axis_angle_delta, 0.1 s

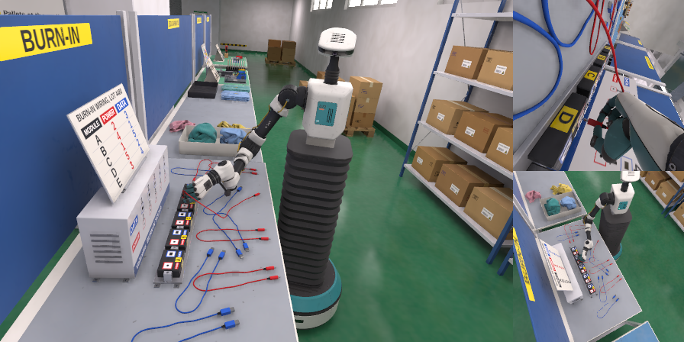R 477 -539 924, 25 -88 -40, 97 26 5, 0, tips 18 37 106, 18 57 108, 7 45 62, -10 44 55, -22 43 50. Base. Camera 1501 -65 1619, -88 -15 -44, -20 98 8

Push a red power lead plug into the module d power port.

position: 0.0 0.0 -0.5; rotation: -0.26 -0.96 0.09 0.4; gripper: 0.0; thumb: 0.0 0.8 -0.4; index: 0.1 -0.8 -0.4; middle: 0.0 0.0 0.1; ring: 0.0 0.0 0.0; little: 0.0 0.0 0.0
